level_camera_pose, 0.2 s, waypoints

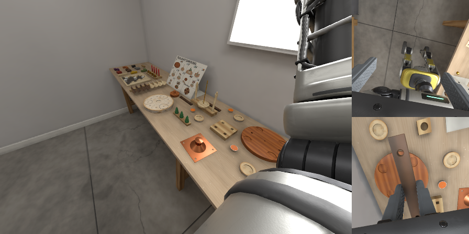R 501 281 321, 0 100 0, -82 0 -58, 21. L -277 -42 45, 0 100 0, 82 0 57, 110. Base. Head -35 40. Camera 1372, 0 64 77, 100 0 0
R625570330500600500418500442021 L431489261500600500582500557110 B500500500 E500500

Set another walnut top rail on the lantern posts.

R625570330500600500418500442000 B457500500
